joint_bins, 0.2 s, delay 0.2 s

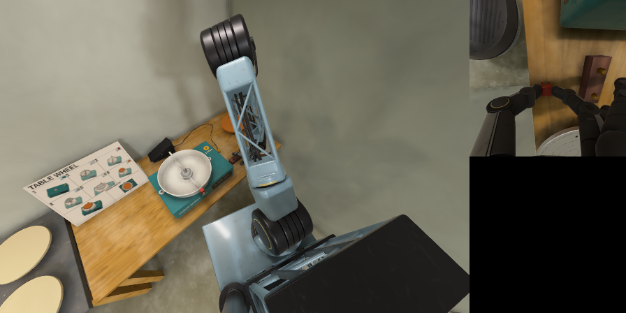R joints -4 43 -27 138 105 24 -137, 491 -135 754, 16 5 -99, 94 28 17, 15, tips 0 -22 174, 30 122 159, 0 17 176, -30 118 163. Torso joints 485. Camera 7 174 1627, 54 -23 -81, -40 -92 0

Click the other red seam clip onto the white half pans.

128 128 128 128 128 128 128 0 128 140 123 128 124 132 128 112 119 128 122 134 128
